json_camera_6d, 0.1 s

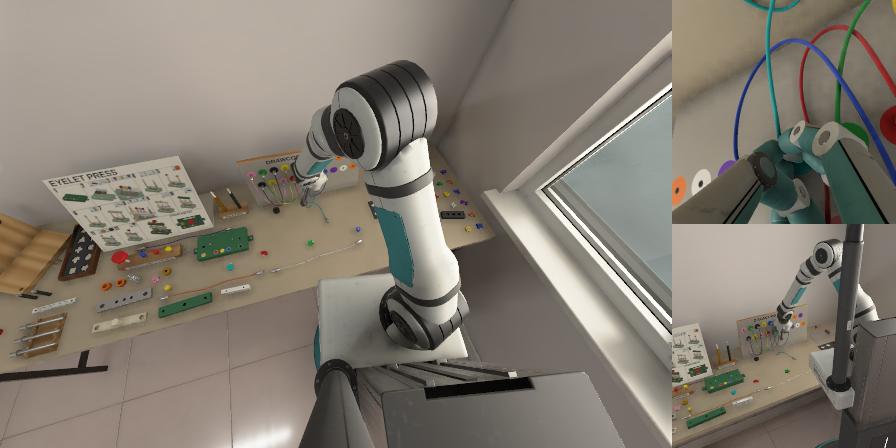R -84 -180 899, 2 -10 99, -34 -94 -9, 33, tips 0 28 100, 7 -2 144, 15 18 147, -14 17 147, -8 -3 144. Base. Camera 837, 0 -48 -87
{"arm": {"position": [-0.084, -0.180, 0.899], "rotation": [-0.941, 0.333, 0.058, -0.337, -0.937, -0.090], "gripper": 0.033, "thumb": [0.000, 0.028, 0.100], "index": [0.007, -0.002, 0.144], "middle": [0.015, 0.018, 0.147], "ring": [-0.014, 0.017, 0.147], "little": [-0.008, -0.003, 0.144]}, "base": [0.000, 0.000, 0.000]}

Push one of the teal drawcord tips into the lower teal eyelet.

{"arm": {"position": [-0.086, -0.190, 0.903], "rotation": [-0.943, 0.329, 0.059, -0.333, -0.938, -0.092], "gripper": 0.038, "thumb": [0.000, 0.028, 0.101], "index": [-0.011, 0.003, 0.131], "middle": [0.015, 0.025, 0.148], "ring": [-0.013, 0.022, 0.147], "little": [0.010, 0.002, 0.132]}, "base": [0.000, 0.000, 0.000]}
